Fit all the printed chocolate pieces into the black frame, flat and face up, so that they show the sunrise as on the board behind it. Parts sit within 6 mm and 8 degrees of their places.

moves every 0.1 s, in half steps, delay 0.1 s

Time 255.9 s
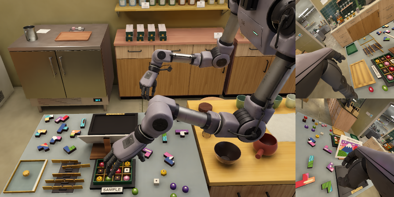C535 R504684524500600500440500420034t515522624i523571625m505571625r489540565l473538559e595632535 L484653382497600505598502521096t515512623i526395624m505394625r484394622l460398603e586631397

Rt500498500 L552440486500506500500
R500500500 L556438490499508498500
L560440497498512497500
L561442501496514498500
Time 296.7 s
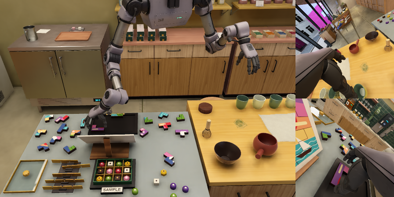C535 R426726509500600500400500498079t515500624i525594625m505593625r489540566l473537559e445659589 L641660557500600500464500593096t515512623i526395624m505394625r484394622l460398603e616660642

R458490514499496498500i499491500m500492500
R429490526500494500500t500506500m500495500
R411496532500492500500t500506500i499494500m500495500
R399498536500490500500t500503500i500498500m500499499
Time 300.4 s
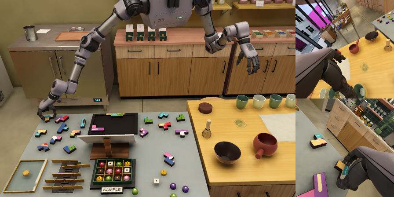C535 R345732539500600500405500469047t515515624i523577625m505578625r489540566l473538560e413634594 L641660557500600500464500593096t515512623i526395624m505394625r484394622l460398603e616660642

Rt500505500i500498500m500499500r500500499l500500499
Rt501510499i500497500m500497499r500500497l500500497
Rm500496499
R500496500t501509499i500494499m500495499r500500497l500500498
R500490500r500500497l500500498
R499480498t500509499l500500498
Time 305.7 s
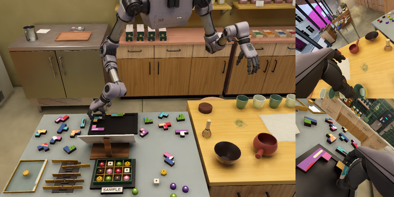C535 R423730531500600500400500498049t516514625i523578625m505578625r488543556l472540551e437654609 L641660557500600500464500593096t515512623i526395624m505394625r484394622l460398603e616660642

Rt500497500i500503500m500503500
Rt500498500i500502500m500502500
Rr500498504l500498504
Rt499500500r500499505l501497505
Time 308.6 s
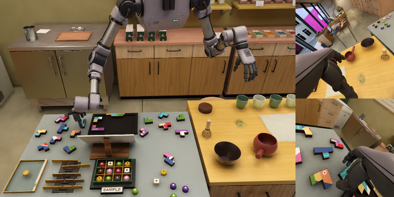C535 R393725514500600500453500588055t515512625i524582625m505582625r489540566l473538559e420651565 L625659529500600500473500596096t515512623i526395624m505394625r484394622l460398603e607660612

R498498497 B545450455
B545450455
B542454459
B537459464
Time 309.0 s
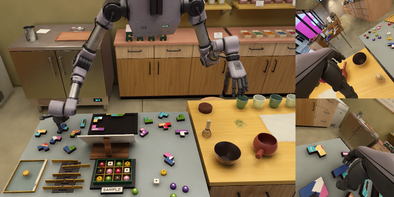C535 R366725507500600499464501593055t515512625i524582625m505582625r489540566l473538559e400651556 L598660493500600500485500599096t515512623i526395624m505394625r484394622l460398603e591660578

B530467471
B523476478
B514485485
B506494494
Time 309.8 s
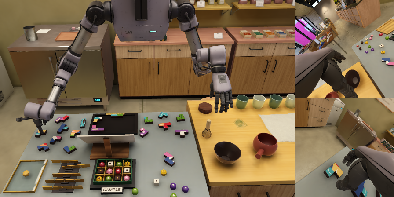C535 R349725505500600500472500596055t515512625i524582625m505582625r489540566l473538559e388651551 L579660472500600500494500600096t515512623i526395624m505394625r484394622l460398603e581660560

hold
hold
R494500499500510500500
R488500497500522500500
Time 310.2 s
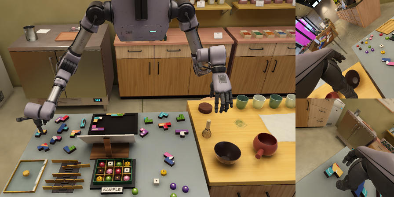C535 R348725505500600500474500597055t515512625i524582625m505582625r489540566l473538559e388651551 L579660472500600500494500600096t515512623i526395624m505394625r484394622l460398603e581660560

R480500493500534500500
R476502491500542500500
R480510493502538499500
R486516495502526499500
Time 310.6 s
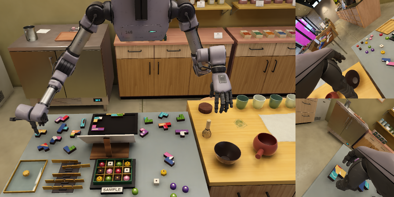C535 R344726504500600500500500600055t515512625i524582625m505582625r489540566l473538559e387648541 L578660471500600500494500600096t515512623i526395624m505394625r484394622l460398603e581660560

R496512498500512500500
hold
hold
hold
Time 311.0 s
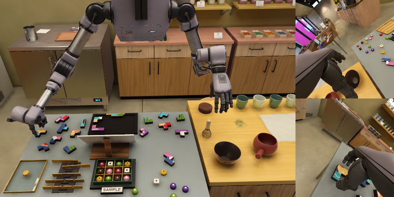C535 R343727503500600500506500600055t515512625i524582625m505582625r489540566l473538559e388648538 L578660472500600500494500600096t515512623i526395624m505394625r484394622l460398603e581660560

hold
R501508502
R501514502
R501520502
R500520500
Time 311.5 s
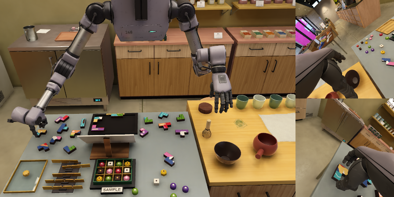C535 R343730504500600500506500600055t515512625i524582625m505582625r489540566l473538559e389648536 L579660472500600500494500600096t515512623i526395624m505394625r484394622l460398603e581660560

R500518500
R500514500
hold
hold
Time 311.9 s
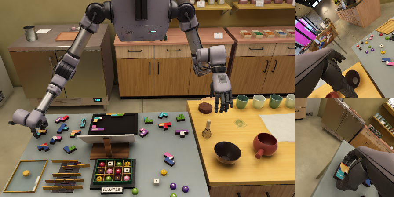C535 R343733504500600500506500600055t515512625i524582625m505582625r489540566l473538559e390648533 L578660472500600500494500600096t515512623i526395624m505394625r484394622l460398603e581660560

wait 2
Rt500503500i500497500m500496500
Rt500504500i500495500m500495500
Rt500505500i500495500m500495500
Rt500504500i500495500m500495500
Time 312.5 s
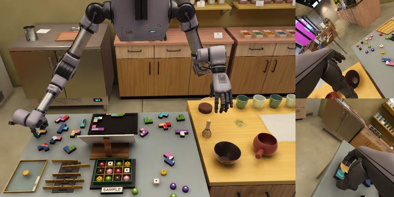C535 R343732504500600500506500600049t515514625i523578625m505578625r489540566l473538559e390648533 L578660472500600500494500600096t515512623i526395624m505394625r484394622l460398603e581660560

Rt500500499i500495500m500499500
Rt500502499i500499500
Rt501508499i500499500m500498499r500500498l500500499
Rt501512499i500498500m500495499r500500497l500500497
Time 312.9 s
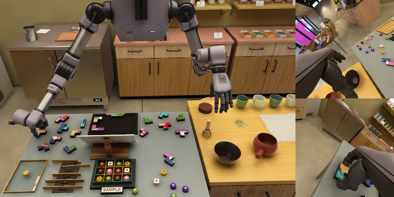C535 R343732504500600500506500600047t515514624i523576625m505577625r489540566l473538559e390648533 L578660472500600500494500600096t515512623i526395624m505394625r484394622l460398603e581660560

R500498500t501510499i500496499r500500497
R500490500501500502500t500510499i500494499m500494499r500500497l500500498
R500480500r500500497l500500498
R500470500r500500497l500500498
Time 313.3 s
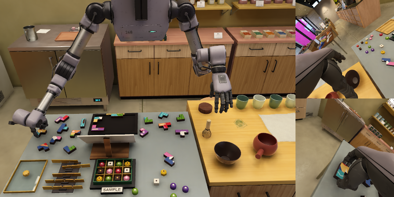C535 R343731504500600500506500600045t515516624i523576625m505576625r489540562l473538556e390648535 L578660472500600500494500600096t515512623i526395624m505394625r484394622l460398603e581660560

R498468501r500500497l500500498
R500472500
R500484500499492498500t501510499r500501498l500501498
R500494500500478500500
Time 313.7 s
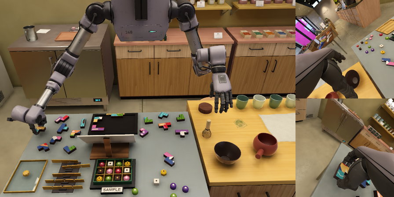C535 R343725504499600500505500600045t515516624i523576625m505576625r489540559l473538554e386648540 L578660472500600500494500600096t515512623i526395624m505394625r484394622l460398603e581660560

R500498500500454500500
R500500500500430500500r500501498l500501498
R500502500502412499500
R501502502500404500500
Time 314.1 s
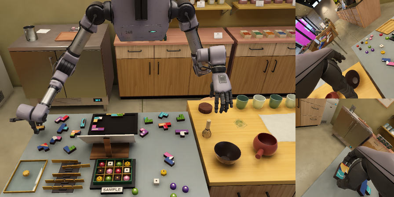C535 R343725504500600500468500595045t515516624i523576625m505576625r488541557l473539551e388651550 L578660471500600500494500600096t515512623i526395624m505394625r484394622l460398603e581660560

R500500500500404500500r500501499l500501500
R498500501500404500500
R500500500500404500500
R500500500498406501500
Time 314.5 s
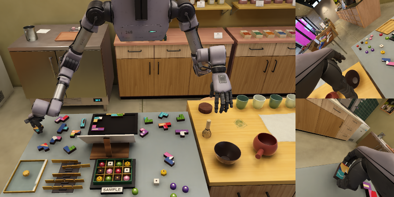C535 R343725504500600501415499553045t515516624i523576625m505576625r488542555l472540551e388650567 L578660471500600500494500600096t515512623i526395624m505394625r484394622l460398603e581660560

R500500500497406500500
R498500501499404498500
R500500500499410498500
R499500498499420498500
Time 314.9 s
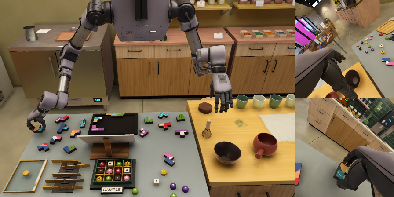C535 R343725504500600501401500489045t515516624i523576625m505576625r488543555l472540551e381642582 L578660472500600500494500600096t515512623i526395624m505394625r484394622l460398603e581660560

R510498503497436500500
R530492510497450500500
R560492519499458498500
R587496524500462500500
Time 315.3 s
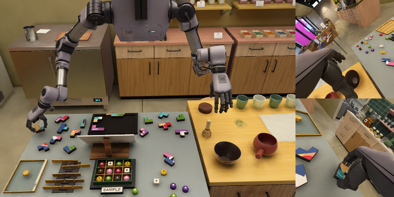C535 R348724505499600500415499447045t515516624i523576625m505576625r488543555l472540551e377634590 L578660472500600500494500600096t515512623i526395624m505394625r484394622l460398603e581660560

R603500530500464500500
R613502532499462498500
R608502533500462497500
R605502533500462497500
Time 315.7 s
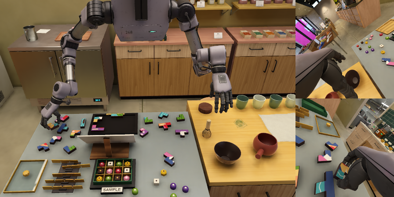C535 R369724511499600500432499427045t515516624i523576625m505576625r488543555l472540551e386635601 L579660472500600500494500600096t515512623i526395624m505394625r484394622l460398603e581660560

R607500532499462498500
R607502532500464500500
R610502532502462499500
R613502532500462497500
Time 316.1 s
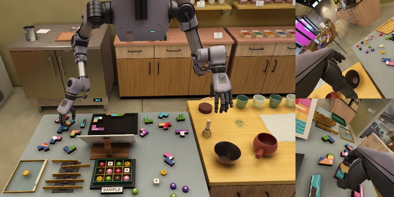C535 R390724518499600500454500411045t515516624i523576625m505576625r488543555l472540551e402637612 L578660472500600500494500600096t515512623i526395624m505394625r484394622l460398603e580660560

R608500533500462497500
R605502533500462497500
R609502530500462497500
R610502532500462497500
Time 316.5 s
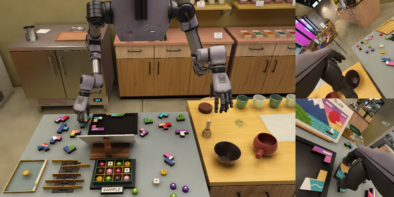C535 R413724524499600500479500402045t515516624i523576625m505576625r488543555l472540551e425638621 L578660472500600500494500600096t515512623i526395624m505394625r484394622l460398603e580660560

R596504527500466497500
R571512521502476499500
R543514513502484499500
R519510505
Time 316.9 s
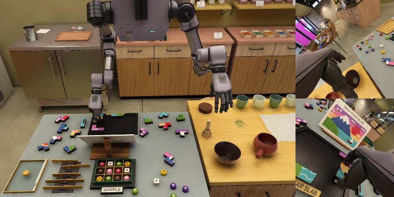C535 R430725530499600500500500400045t515516624i523576625m505576625r488543555l472540551e442637623 L579660472500600500494500600096t515512623i526395624m505394625r484394622l460398603e580660560

hold
hold
hold
hold
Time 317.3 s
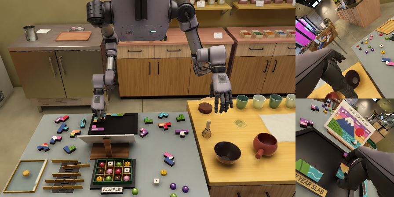C535 R431726530500600501502501400045t515516624i523576625m505576625r488543555l472540551e442638623 L578660472500600500494500600096t515512623i526395624m505394625r484394622l460398603e581660560

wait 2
R500502500
R500504500498500501500
R500504500
R501506502
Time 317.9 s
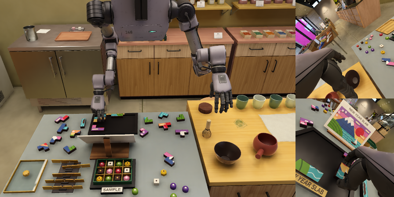C535 R431726530499600500502500400045t515516624i523576625m505576625r488543555l472540551e442638622 L578660472500600500494500600096t515512623i526395624m505394625r484394622l460398603e581660560

R500506500
R500506500
R499506498
R500510500
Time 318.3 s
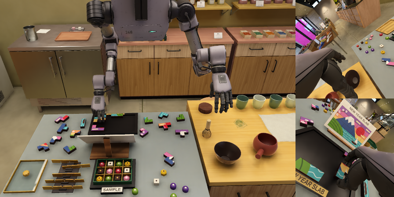C535 R431728530499600500502500400045t515516624i523576625m505576625r488543555l472540551e442638622 L578660472500600500494500600096t515512623i526395624m505394625r484394622l460398603e581660560

R498512501
R498512501
R498510501t502510499
R500506500
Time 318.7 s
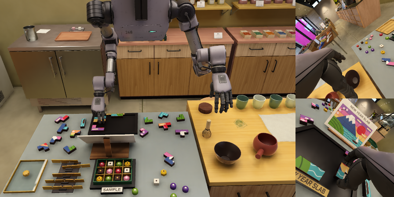C535 R431730530499600500502500400045t515516624i523576625m505576625r488543555l472540551e441639621 L578660472500600500494500600096t515512623i526395624m505394625r484394622l460398603e581660560

R500504500
R500504500
hold
hold
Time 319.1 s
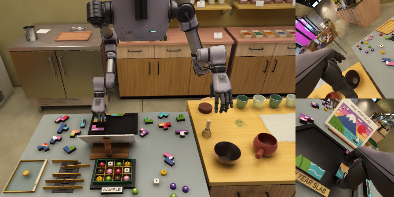C535 R431731530499600500502500400045t516516624i523576625m505576625r488543555l472540551e441639621 L578660472500600500494500600096t515512623i526395624m505394625r484394622l460398603e581660560

hold
Rt500505500i500498500m500497500
R500502500t499500500i500499500m500499500
Rt500499500i500501500m500501500
hold
Rt501500500i500501500m500501500
Rt500499500i500502500m500502500
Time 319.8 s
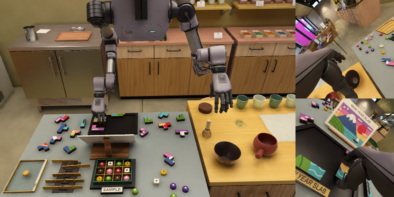C535 R431731530499600500502500400048t516514625i523577625m505577626r488543555l472540551e441639621 L578660472500600500494500600096t515512623i526395624m505394625r484394622l460398603e581660560

Rt500497500i500503500m500503500
hold
Rt500499500i500502500m500503500r500498505l500499504
Rr500499506l501498505
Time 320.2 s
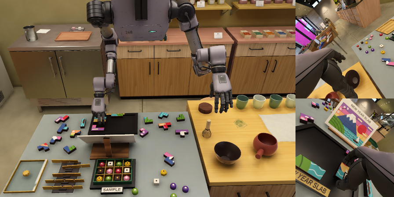C535 R431731530499600500502500400054t516511625i523580625m505580626r488542555l472540551e441639621 L578660472500600500494500600096t515512623i526395624m505394625r484394622l460398603e581660560

R500498500t499500500i500502500r500500507l501498506
R500490500r500499506l500499504
R500480500i500501500l500500503
R500476500500500497500
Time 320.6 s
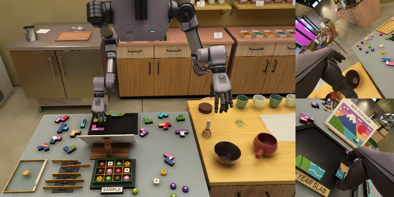C535 R431730530499600500502500400055t515511625i524582625m505582626r489541564l473538558e442639622 L578660471500600500494500600096t515512623i526395624m505394625r484394622l460398603e581660560

R497478500500502497500r500500501l500500501
R482482489500514500500
R465486477500528500500
R442492461500546500500
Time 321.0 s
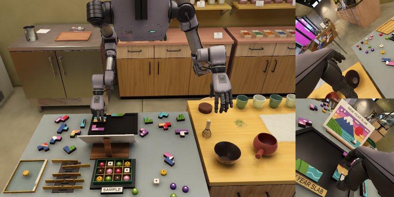C535 R429726529500600500496500400056t515511625i524582625m505582626r489540566l473538559e439639622 L579660472500600500494500600096t515512623i526395624m505394625r484394622l460398603e581660560

R424496450500560500500
R415500444500568503500
R412500441500570503500
R414500443500570503500
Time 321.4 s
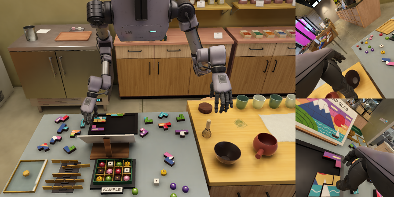C535 R414725519500600500455500410055t515511625i524582625m505582626r489540566l473538559e429646614 L578660472500600500494500600096t515512623i526395624m505394625r484394622l460398603e581660560

R414498443498570501500
R414500443500570500500
R415500444501568502500
R415500444501568502500
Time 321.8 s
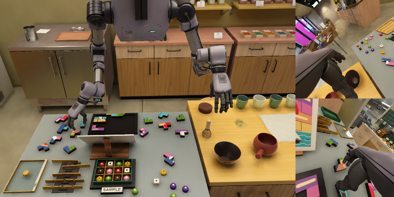C535 R396725507501600499419500442055t515511625i524582625m505582626r489540566l473538559e419654598 L578660472500600500494500600096t515512623i526395624m505394625r484394622l460398603e581660560

R414500443501570502500
R412500441501570502500
R416500443501568502500
R434508457503554500500
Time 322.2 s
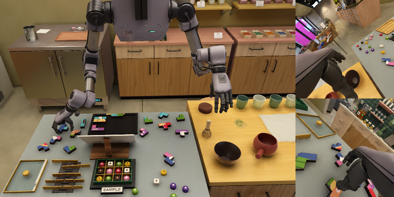C535 R379725496500600499401500486055t515511625i524582625m505582626r489540566l473538559e410660577 L578660471500600500494500600096t515512623i526395624m505394625r484394622l460398603e581660560

R457518473503538500500
R479516489
R493506498500506500500
hold
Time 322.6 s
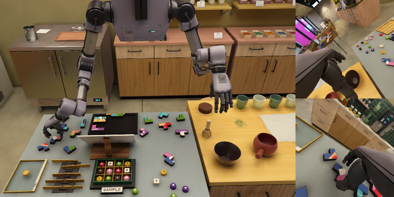C535 R371727490500600500400500509055t515511625i524582625m505582626r489540566l473538559e408661568 L579660471500600500494500600096t515512623i526395624m505394625r484394622l460398603e581660560

hold
R502500499
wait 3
R500508500
R503514500
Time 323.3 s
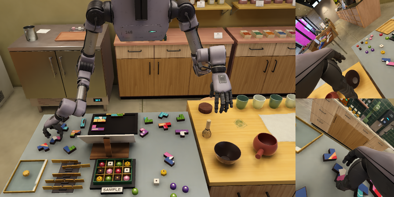C535 R371727490500600500400500509055t515511625i524582625m505582626r489540566l473538559e409661568 L578660472500600500494500600096t515512623i526395624m505394625r484394622l460398603e581660560

R503520500
R500520500
R500518500
R500514500
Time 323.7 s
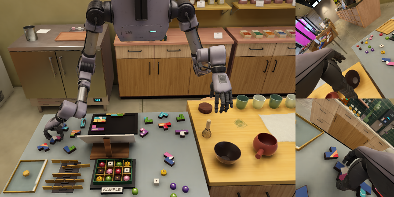C535 R371731490500600500400500509055t515511625i524582625m505582626r489540566l473538559e410662566 L578660472500600500494500600096t515512623i526395624m505394625r484394622l460398603e581660560

R501508502
hold
hold
hold
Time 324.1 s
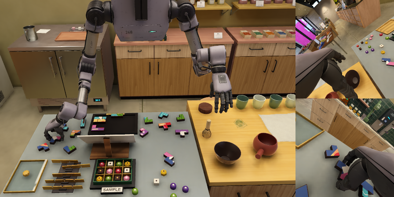C535 R371733491500600500400500509055t515511625i524582625m505582626r489540566l473538559e411662566 L578660472500600500494500600096t515512623i526395624m505394625r484394622l460398603e581660560

Rt500503500i500497500m500496500
Rt500505500i500495500m500495500
Rt500505500i500495500m500494500
Rt500504500i500495500m500494500
Rt500499500i500495500m500499500
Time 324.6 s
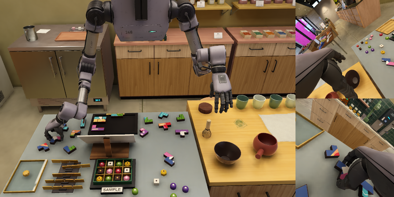C535 R371733491500600500400500509047t515515625i523577625m505577626r489540566l473538559e411662566 L578660472500600500494500600096t515512623i526395624m505394625r484394622l460398603e581660560

Rt500503500i500499500m500498499
Rt501508499i500499500m500497499r500500498l500500499
Rt501512499i500498500m500496499r500500497l500500497
R499496498r500500497
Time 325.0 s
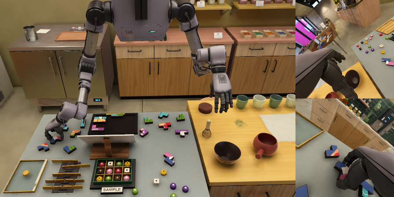C535 R371733491500600500400500509046t515515625i523576626m505576626r489540565l473538559e411662566 L578660472500600500494500600096t515512623i526395624m505394625r484394622l460398603e581660560

R500490500i500494499m500494498r500500497l500500498
R500480500r500500497l500500498
R500470500r500500497l500500498
R500468500
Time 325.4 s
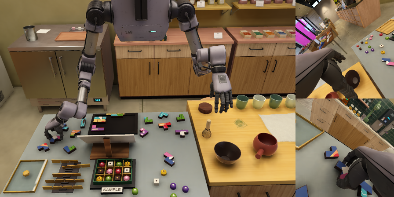C535 R371730491500600500400500509045t515515625i523576625m505575625r489540561l473538556e409661567 L578660472500600500494500600096t515512623i526395624m505394625r484394622l460398603e581660560

R500474500t500511498m500494499r500501497l500501498
R500484500500494500500
R499492498501480502500
R500498500501458502500r500501498l500501498
